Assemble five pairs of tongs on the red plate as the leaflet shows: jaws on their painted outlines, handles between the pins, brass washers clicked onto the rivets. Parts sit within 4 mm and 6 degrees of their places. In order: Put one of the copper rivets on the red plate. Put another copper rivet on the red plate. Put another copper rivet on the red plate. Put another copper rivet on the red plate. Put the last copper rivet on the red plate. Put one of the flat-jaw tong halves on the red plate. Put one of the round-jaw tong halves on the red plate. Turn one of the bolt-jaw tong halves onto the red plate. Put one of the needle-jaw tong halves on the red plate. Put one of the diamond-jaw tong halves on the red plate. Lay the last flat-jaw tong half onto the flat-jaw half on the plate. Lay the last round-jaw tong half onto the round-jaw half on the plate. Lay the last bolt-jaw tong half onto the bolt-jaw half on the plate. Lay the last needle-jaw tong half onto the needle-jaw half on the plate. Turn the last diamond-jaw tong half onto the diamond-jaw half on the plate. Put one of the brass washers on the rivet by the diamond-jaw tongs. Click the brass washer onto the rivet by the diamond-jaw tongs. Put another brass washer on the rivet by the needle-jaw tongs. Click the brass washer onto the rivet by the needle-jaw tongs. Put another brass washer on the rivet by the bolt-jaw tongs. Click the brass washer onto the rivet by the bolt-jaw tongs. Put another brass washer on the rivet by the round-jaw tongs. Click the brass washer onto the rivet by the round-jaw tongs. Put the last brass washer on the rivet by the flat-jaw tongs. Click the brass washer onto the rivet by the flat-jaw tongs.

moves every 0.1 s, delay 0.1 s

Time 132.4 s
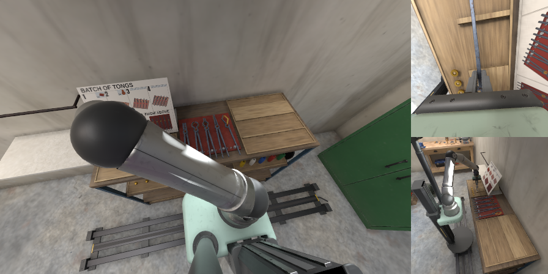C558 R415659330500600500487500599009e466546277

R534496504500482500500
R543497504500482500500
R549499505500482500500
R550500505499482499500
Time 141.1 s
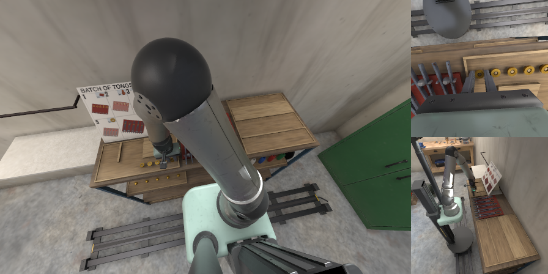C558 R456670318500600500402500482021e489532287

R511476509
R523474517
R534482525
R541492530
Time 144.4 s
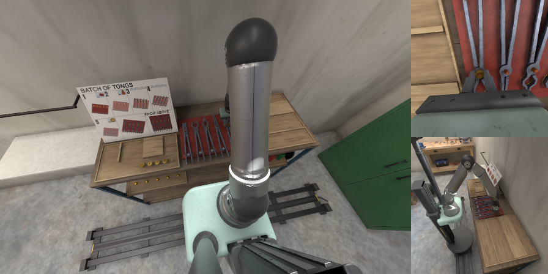C558 R532669374500600500402500482021e521538320

hold
R500500500500500500510
R500500500500500500505
hold
R500497501
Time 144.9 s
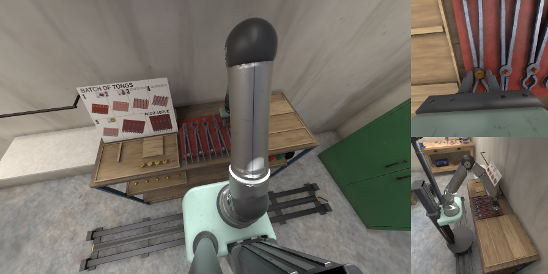C558 R532669374500600500402500482031e521538321

R500495501
R500496500
R500498500
hold
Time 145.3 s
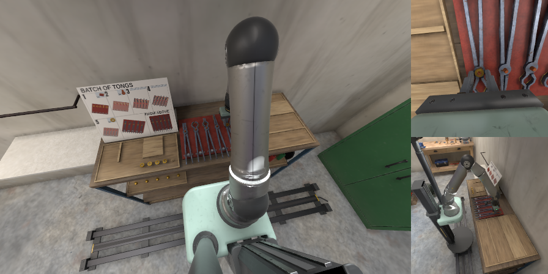C558 R532667374500600500402500482026e521537320

hold
R501500500500500500488
hold
R500500500
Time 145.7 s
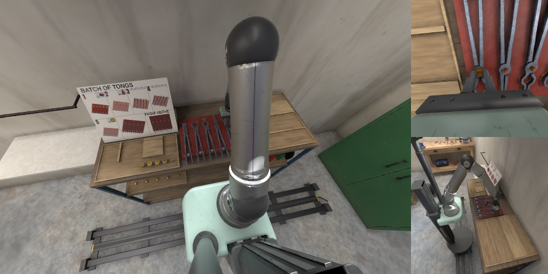C558 R533667374500600500402500482013e521537320

hold
hold
R500503500
R500507500
R500509500
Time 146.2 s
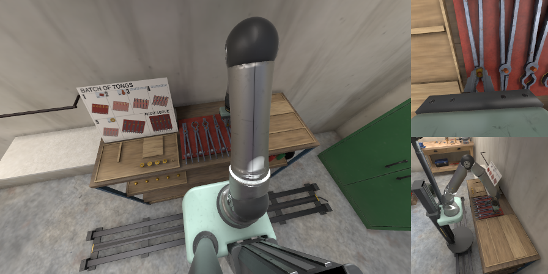C558 R533668375500600500402500482014e521538320

R500511499
R500511499
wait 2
R500503499
R498494498
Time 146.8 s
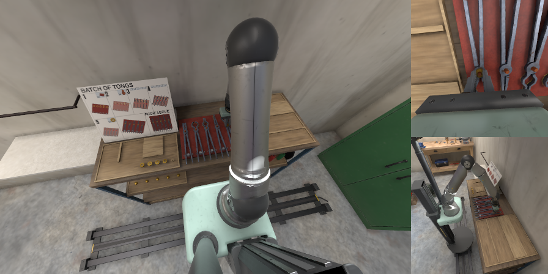C558 R533668375500600501402500482014e521538321

R491480493
R481468487500500499514
R469475479
R459488472
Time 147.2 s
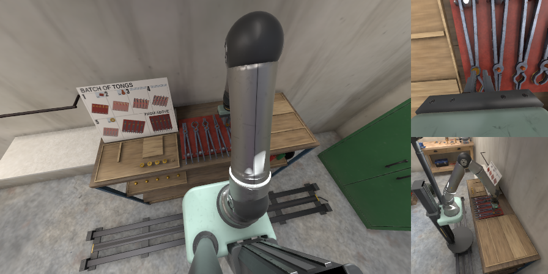C558 R526659370500600500402500482028e518531309

R455496470
R454499469
R455500469
R455500469
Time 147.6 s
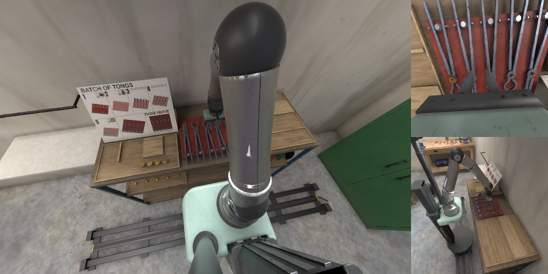C558 R509657359501600500402501482028e513528301

R454500469
R454500469
R455500469
R455500469
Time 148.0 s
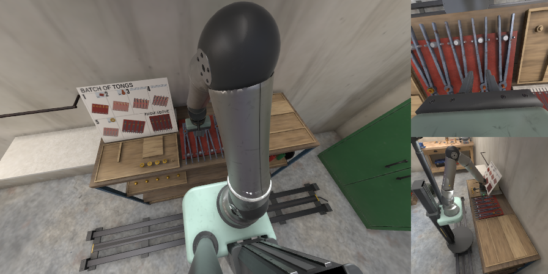C558 R489657345501600500402501482028e508527293

R454500469
R454500469
R455500469
R456502469
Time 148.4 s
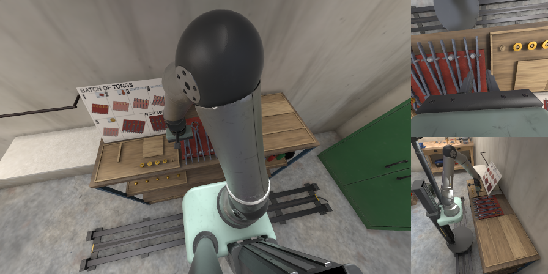C558 R468657331501600500402501482028e502527287

R458507472
R463512475
R476514484
R489513492
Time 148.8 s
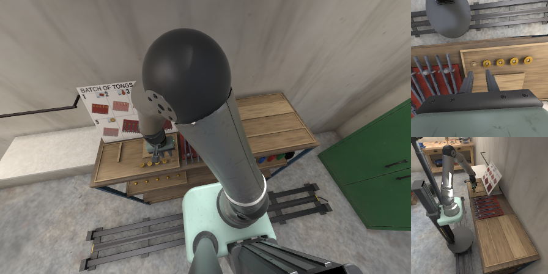C558 R450660319501600500402501482028e493530284

R496508498e492504499
R499503500
hold
hold
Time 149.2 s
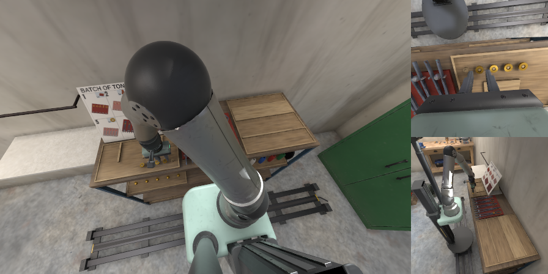C558 R447664317501600500402500482028e488532284

R500505500
R500511500
R500513500
R500511500
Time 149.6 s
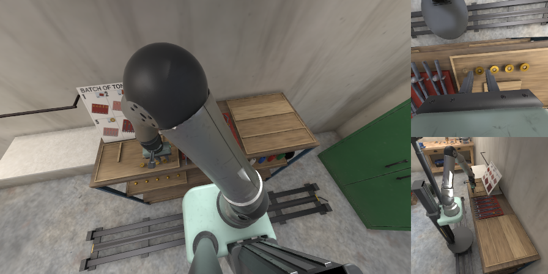C558 R447666317500600500402500482028e487533285

R500508500
R500505500
hold
hold
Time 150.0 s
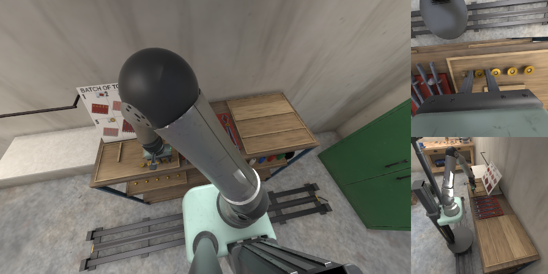C558 R447670317500600500402500482028e484534286

R500500500500500500472
hold
hold
hold
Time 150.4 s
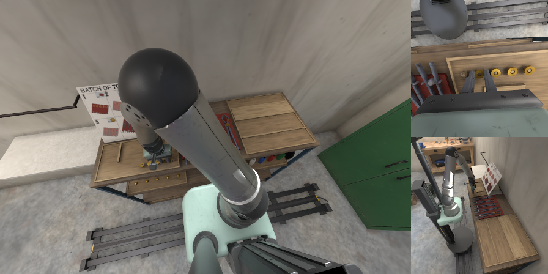C558 R447670317500600500402500482021e484534286

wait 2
R500493500
R502485501
R510478508
R519474516
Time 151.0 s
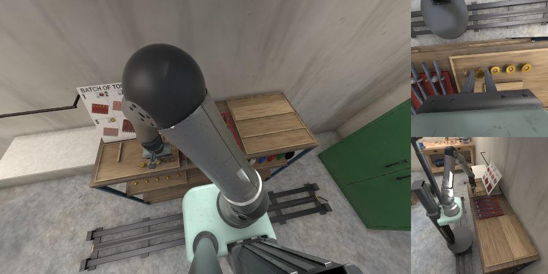C558 R448665317500600500402500482021e487533285

R530481524
R538492529
R541498532
R541499532
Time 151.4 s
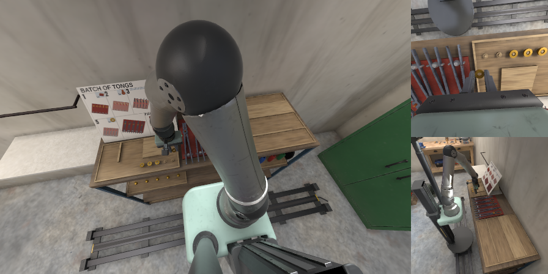C558 R462659328500600500402500482021e497528286

R541500533
R541500533
R542500533
R542500533
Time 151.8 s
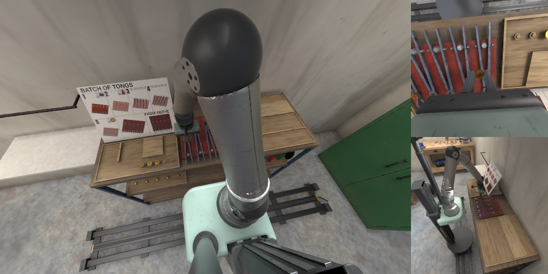C558 R480658343500600500402500482021e504528293

R541500533
R541500532
R541500533
R541501533
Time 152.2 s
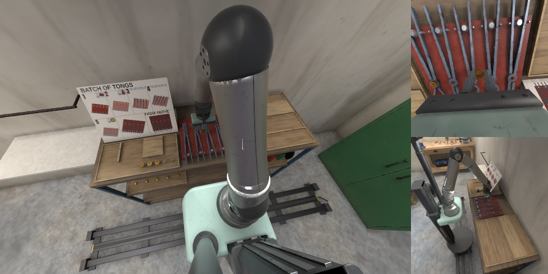C558 R499658357500600500402500482021e510529301

R538503530
R534505527
R523507519
R512509510
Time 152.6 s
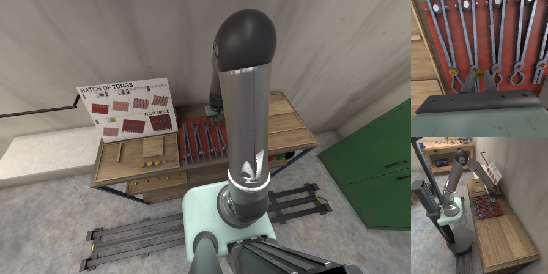C558 R516661370500600500402500482021e515533312

R505505504
R502502501
hold
hold
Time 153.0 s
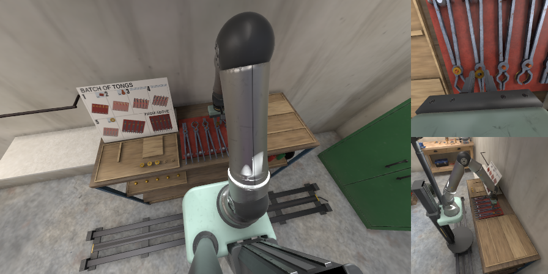C558 R517662372500600500402500482021e516534313

R499506499
R499511499
R499511500e496505507
R500509500e496504506
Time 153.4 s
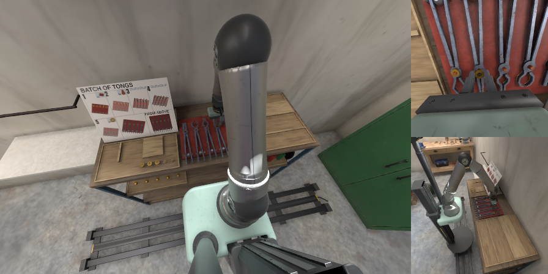C558 R517665371500600500402500482021e515535315

R500508499e498503505
R500506500e499503504
R500504500e500502503
Re500501502
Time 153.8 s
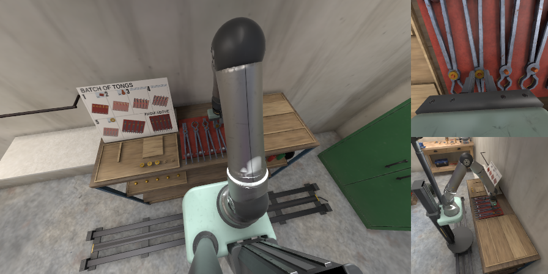C558 R517669371500600500402500482021e514537317

R500501500
hold
R500500500
hold
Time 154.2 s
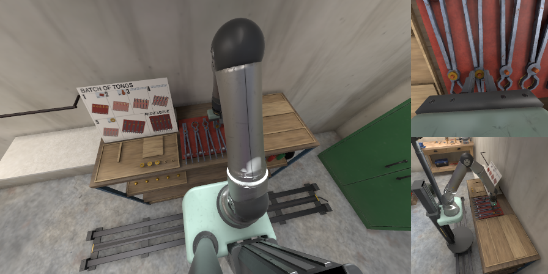C558 R517669371500600500402500482021e514537318

R500500500500500501510
R500500500500500501505
R500500500500500500500
hold
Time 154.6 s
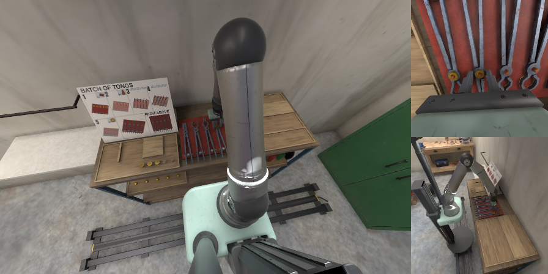C558 R517669371500600500402500482026e514537318

hold
R501497500
R501494500
hold
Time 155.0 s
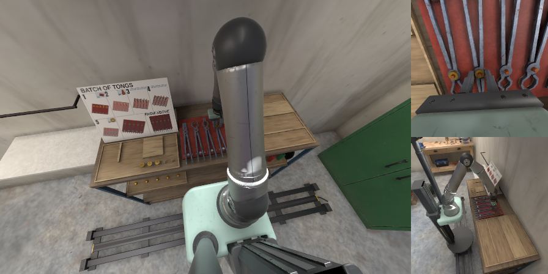C558 R517668371500600500402500482026e515537317

R500498500
R500499500500500500488
hold
hold
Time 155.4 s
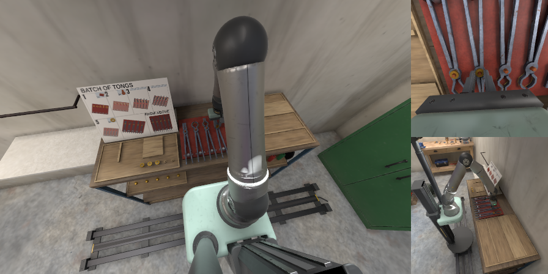C558 R517667371500600500402500482013e515536317

hold
R500501500
R500504500
R500506500
R500508500
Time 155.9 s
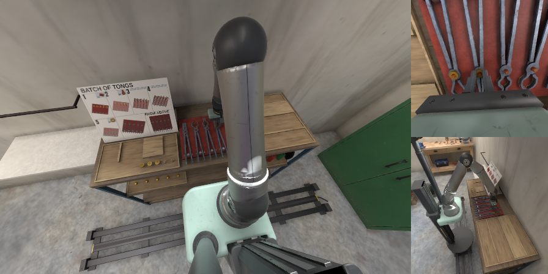C558 R517668371500600500402500482014e515537317

R500511500
R500511500
hold
hold
R500504500
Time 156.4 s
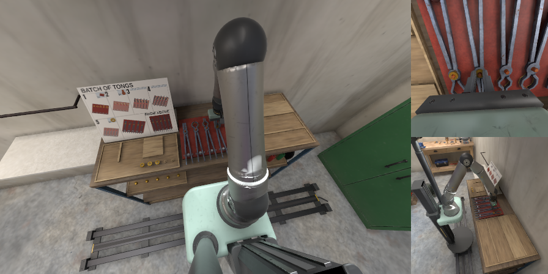C558 R517668372499600500402500482014e515537318

R498496499
R492481494
R484469488500500500514
R472475480
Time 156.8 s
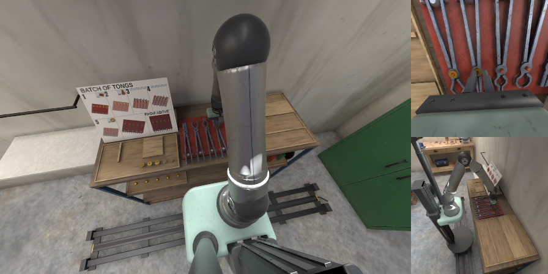C558 R515663369500600500402500482014e514535314

R463487474
R458495470
R458499469
R457500469
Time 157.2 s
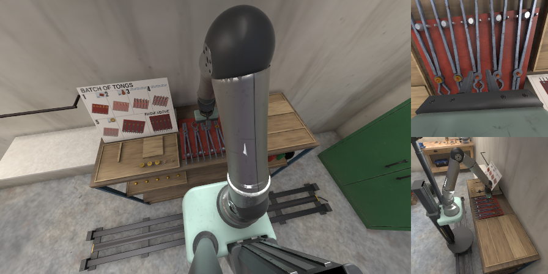C558 R498657358500600500402500482028e511529302

R457500470500500500500
R457500470
R457500470
R457500469
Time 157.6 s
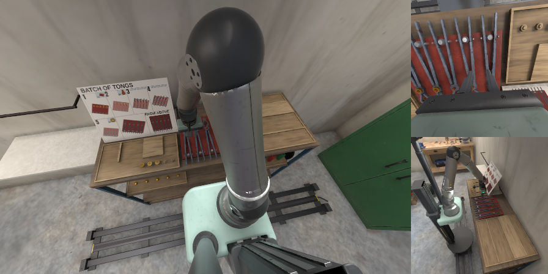C558 R479657344500600500402500482028e505528295

R458500469
R458500469
R457500469
R457501470e480505486
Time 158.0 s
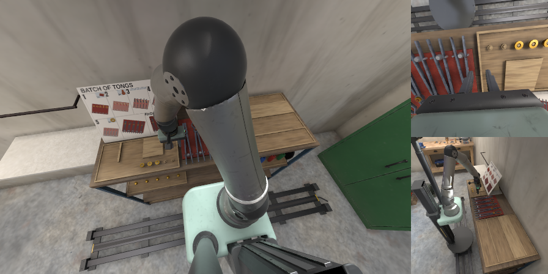C558 R460657330500600500402500482028e499528289

R458502470
R461507472
R467512476
R479514485
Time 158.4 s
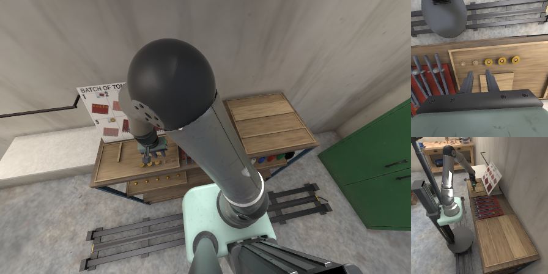C558 R440660317500600500402500482028e487532283

R491512493
R497507498
hold
hold
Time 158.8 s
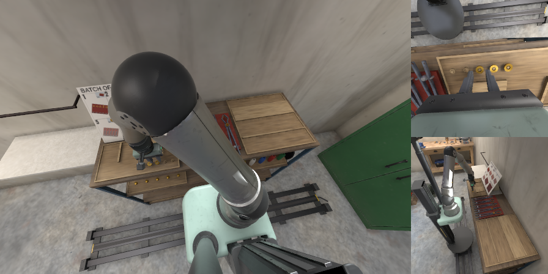C558 R437664315500600500402500482028e484534283

hold
R500506500
R500511500
R500513500
R500511500
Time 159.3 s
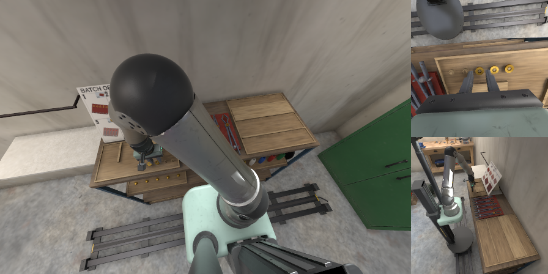C558 R438666315500600500402500482028e482535284

R500508500
R500504500
R500502500
hold
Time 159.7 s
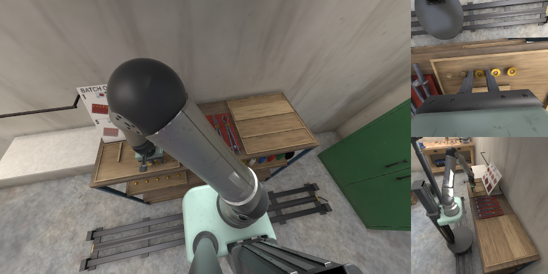C558 R437670315500600500402500482028e480537285

hold
R500500500500500500472
hold
hold
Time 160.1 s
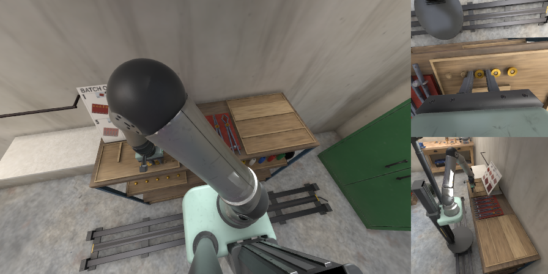C558 R437670315500600500402500482026e480537285

hold
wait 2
R500492500
R502484502
R512477510
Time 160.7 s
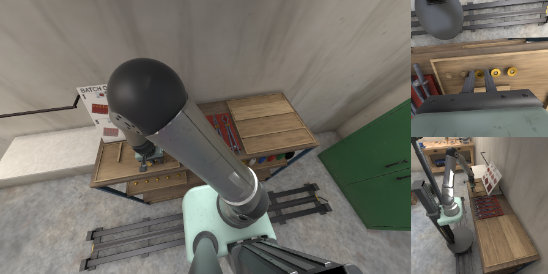C558 R438669315500600500402500482021e481536285

R523475519
R533482528
R539492533
R542498536
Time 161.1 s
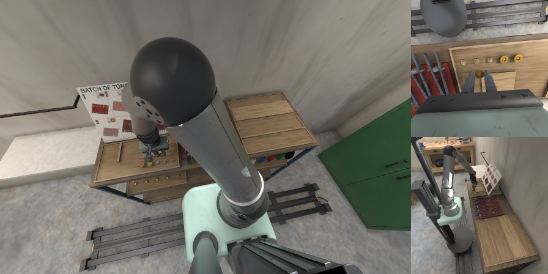C558 R447659323499600500402499482021e491531286

R542500537
R543501536
R543500536
R542500536
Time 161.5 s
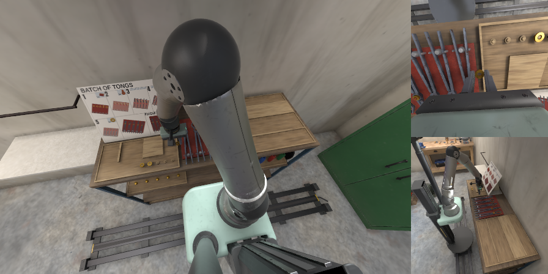C558 R466659338500600500402499482021e499529293

R541500536
R542500536
R542500536
R540502534
